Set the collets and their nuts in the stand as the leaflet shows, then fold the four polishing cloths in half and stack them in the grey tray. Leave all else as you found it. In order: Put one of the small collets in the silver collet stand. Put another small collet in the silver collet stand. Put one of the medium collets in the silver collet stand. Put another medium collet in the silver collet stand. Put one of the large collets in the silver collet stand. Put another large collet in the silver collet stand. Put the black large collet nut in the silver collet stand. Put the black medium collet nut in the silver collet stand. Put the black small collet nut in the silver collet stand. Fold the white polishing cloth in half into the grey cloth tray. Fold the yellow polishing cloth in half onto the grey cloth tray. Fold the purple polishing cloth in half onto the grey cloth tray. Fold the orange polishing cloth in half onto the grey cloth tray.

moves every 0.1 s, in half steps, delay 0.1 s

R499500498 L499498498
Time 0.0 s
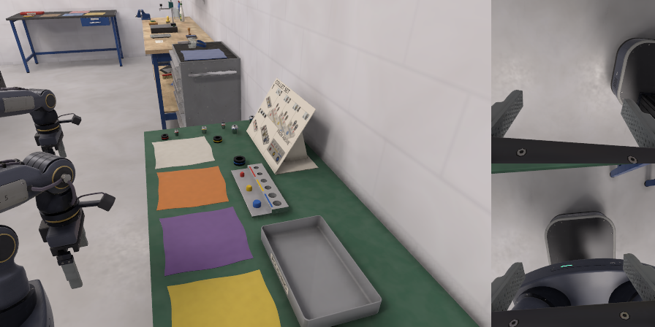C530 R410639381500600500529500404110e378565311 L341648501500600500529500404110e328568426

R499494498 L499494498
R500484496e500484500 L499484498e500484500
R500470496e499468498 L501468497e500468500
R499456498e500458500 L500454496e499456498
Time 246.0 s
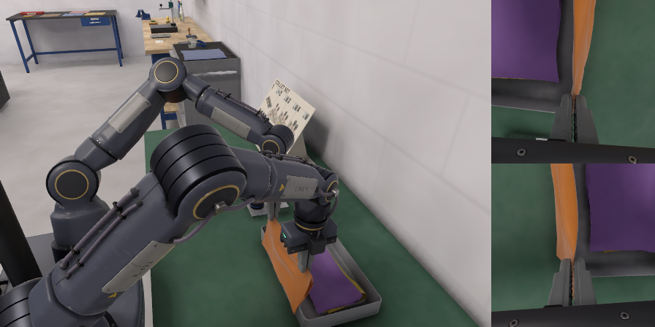C530 R535650387500600500595500532003e487555338 L520650431500600500405500468002e454565463

R535528511 L535528511
R535528511 L535528511
R535530511 L535528511
R537530510 L535530511
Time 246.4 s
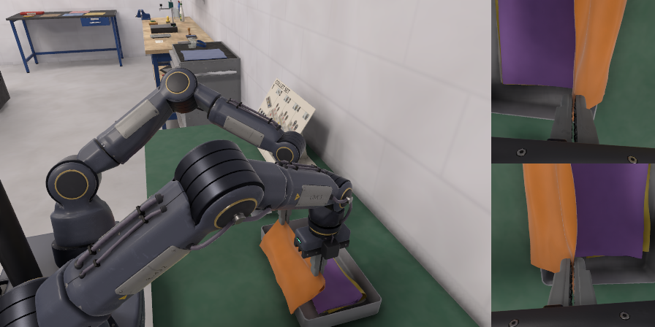C530 R542655389500600500595500532003e491560341 L527655434500600500405500468002e458570461

R534530509 L534530509
R534530509 L534530509
R531532508 L531530508e528546492
R531534508 L531532508
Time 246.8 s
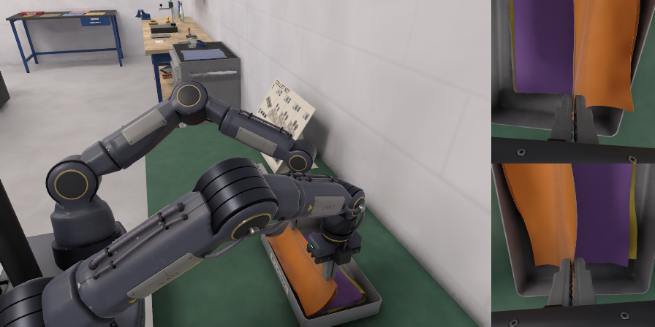C530 R551663391500600500595500532003e497571346 L536663436500600500405500468002e465580459

R530534509 L530536509
R530534509 L529534508
R531532508 L531532508
R533530507 L533528510
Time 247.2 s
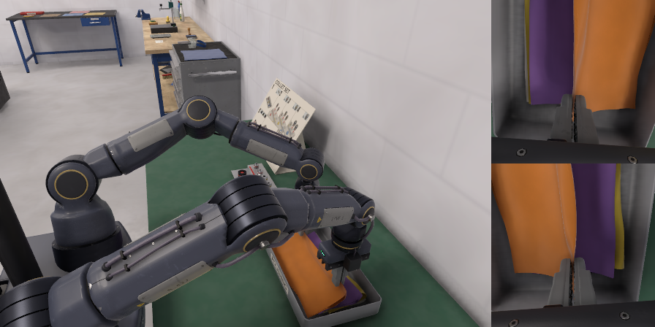C530 R557669393500600500595500532003e500578349 L542669438500600500405500468002e469586457

R533524510 L533524510
R530518509 L529518508
R522512508 L522512505
R514508503 L515508505
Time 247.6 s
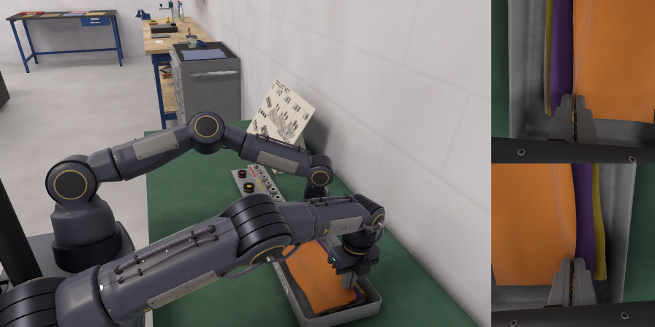C530 R564675395500600500595500532003e502590353 L549675440500600500405500468002e474595452

hold
R500500500
hold
hold
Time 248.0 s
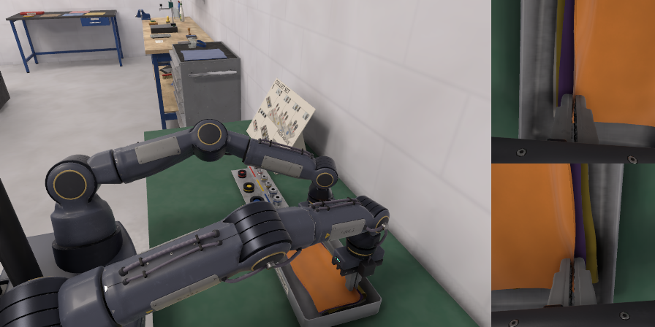C530 R566676396500600500595500532003e503594355 L551676440500600500405500468002e475598450

hold
hold
L499498498
hold
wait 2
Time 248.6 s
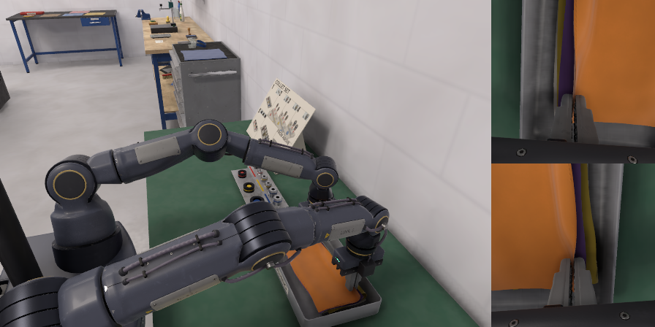C530 R566676396500600500595500532003e503594355 L551676440500600500405500468002e475599449

R497498499500500500522 L497498499500500500524
hold
hold
hold
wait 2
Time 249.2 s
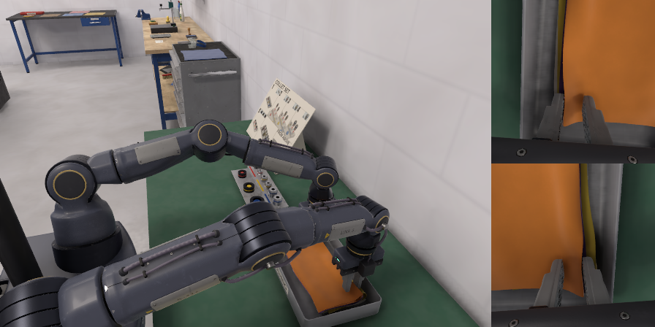C530 R566676396500600500595500532025e503594355 L551676440500600500405500468026e475599449

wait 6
R498496497
hold
hold
hold
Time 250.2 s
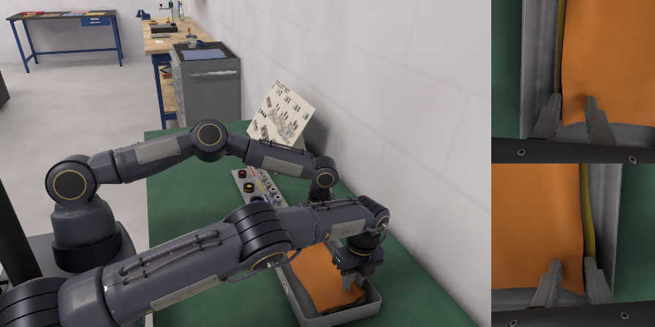C530 R566676396500600500595500532025e503594355 L551676440500600500405500468026e475599449

R496484498 L496484498
R494466499 L494466499
R489446498 L489444498
R482436495 L481436496
R476438492 L477438494
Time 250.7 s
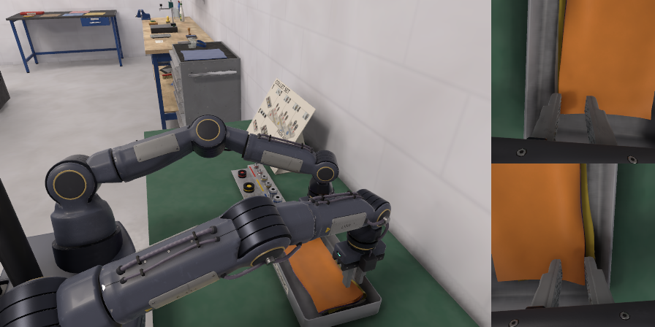C530 R565668396500600500595500532025e501586353 L550668440500600500405500468026e473591451

R472446490501502502500 L474446493
R476462492 L478460495
R482472495 L483472496500502500500
R489484498500500500500 L491486497
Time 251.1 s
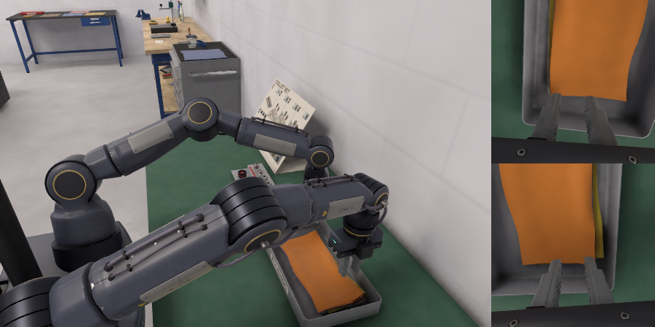C530 R561658394500600500595500531025e499577349 L546658439500600500405500468026e469584454

L496494498500500500500
L496498498
hold
hold
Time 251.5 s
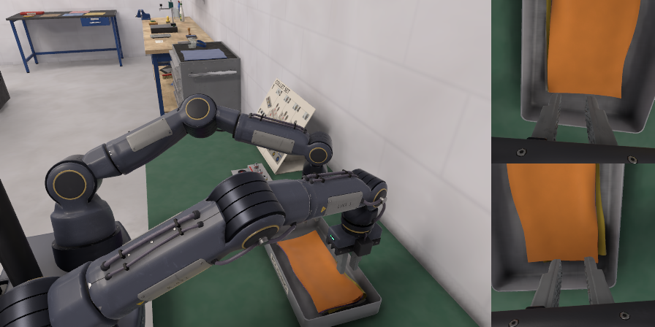C530 R560657394500600500595500531025e499576349 L545657439500600500405500469026e469583454

R482494490500500500540 L480492499500500500540
R462486482500500500540 L459486495500500500540e475474528
R438476471502502499540 L435476492500502500540
R422470464500502500540 L418472491500502500540
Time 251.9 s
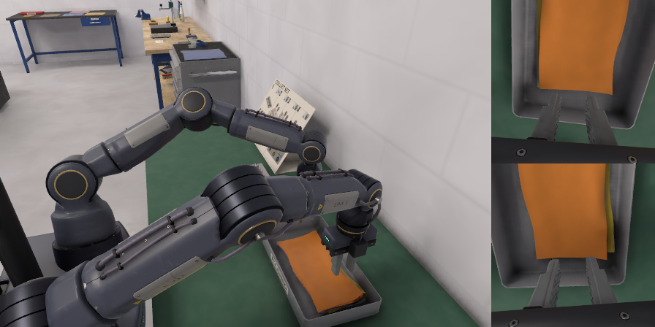C530 R553655390500600500595500531043e495568344 L538655438500600500405500469026e464577459

R417468460500502500540 L413468490500502500540
R415468460500502500540 L408468490500502500540
R415470460500502500538 L410470489498502501540
R415470460 L410470489498500501540
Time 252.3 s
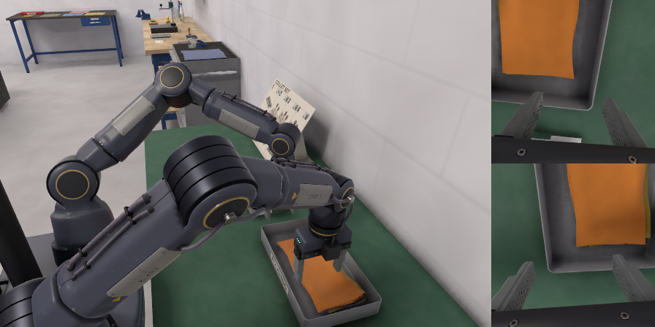C530 R538649383501600501596499529093e488555336 L522649436501600500404501471073e454566464

R415470460 L410470489500500500530e438454518
R417470460498502501500 L411470488500502500500
R425472465 L420472490
R436476467 L431476492
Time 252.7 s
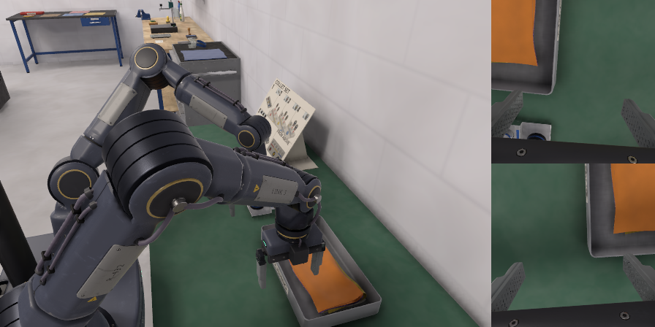C530 R519643374501600500596499528110e473542325 L501643434501600500404501471110e437553468

R451482475 L446482494499502503500
R466488484 L463488495
R481492493 L482492497
R492496498 L492496498
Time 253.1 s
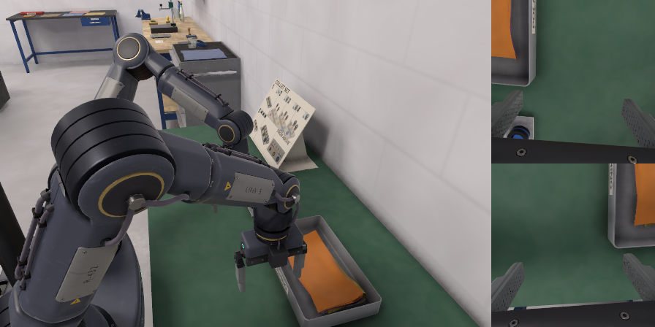C530 R511640370501600500596500528110e468539321 L493640433500600500404500472110e431549468

hold
hold
hold
hold
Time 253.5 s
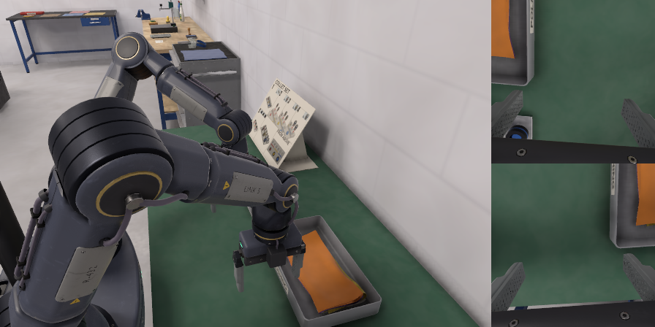C530 R511640370500600500596500528110e467538321 L493640433500600500404500472110e430549468

hold
hold
hold
hold
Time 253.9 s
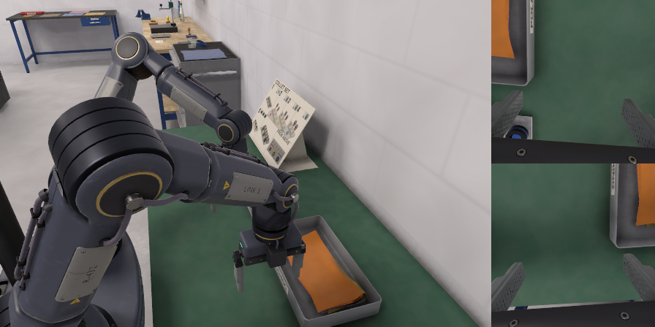C530 R511640370500600500596500528110e467538321 L493640433500600500404500472110e430549468

hold
hold
hold
hold
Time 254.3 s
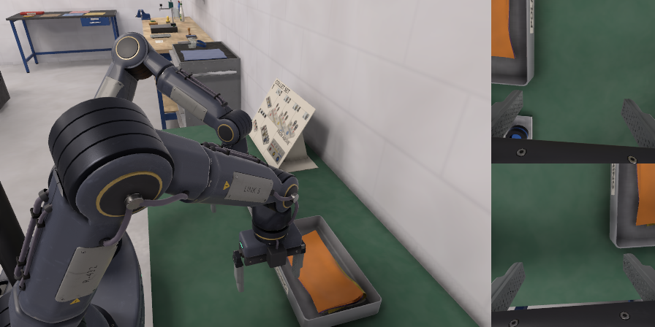C530 R511640370500600500596500528110e467538321 L493640433500600500404500472110e430549468

done
